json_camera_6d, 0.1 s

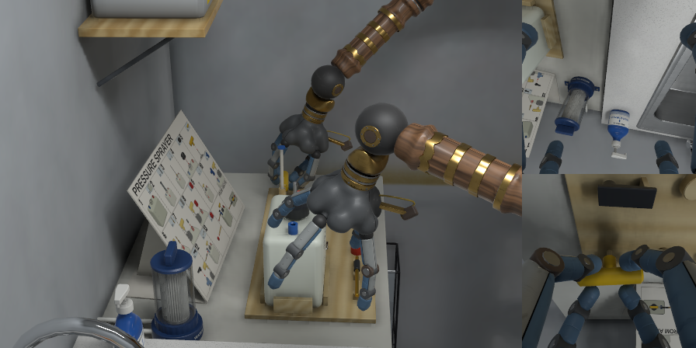R 64 9 2228, -35 82 46, -73 7 -68, 37, tips 0 -25 179, 30 0 179, 0 31 179, -31 0 178. L 99 147 1504, -31 77 56, 67 59 -45, 195, tips 0 110 179, 110 0 179, 0 -110 179, -110 0 179. Base. Camera 1084, -3 -89 -45
{"right": {"position": [0.064, 0.009, 2.228], "rotation": [0.587, 0.572, -0.573, -0.732, 0.073, -0.678], "gripper": 0.037, "thumb": [0.000, -0.025, 0.179], "index": [0.030, 0.000, 0.179], "middle": [0.000, 0.031, 0.179], "ring": [-0.031, 0.000, 0.178]}, "left": {"position": [0.099, 0.147, 1.504], "rotation": [0.675, -0.237, 0.698, 0.670, 0.594, -0.446], "gripper": 0.195, "thumb": [0.000, 0.110, 0.179], "index": [0.110, 0.000, 0.179], "middle": [0.000, -0.110, 0.179], "ring": [-0.110, 0.000, 0.179]}, "base": [0.000, 0.000, 0.000]}

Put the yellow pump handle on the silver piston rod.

{"right": {"position": [0.064, 0.009, 2.228], "rotation": [0.587, 0.572, -0.573, -0.732, 0.073, -0.678], "gripper": 0.028, "thumb": [0.000, -0.020, 0.179], "index": [0.025, 0.000, 0.179], "middle": [0.000, 0.026, 0.179], "ring": [-0.027, 0.000, 0.178]}, "left": {"position": [0.099, 0.147, 1.503], "rotation": [0.675, -0.237, 0.698, 0.670, 0.594, -0.446], "gripper": 0.195, "thumb": [0.000, 0.110, 0.179], "index": [0.110, 0.000, 0.179], "middle": [0.000, -0.110, 0.179], "ring": [-0.110, 0.000, 0.179]}, "base": [0.000, 0.000, 0.000]}
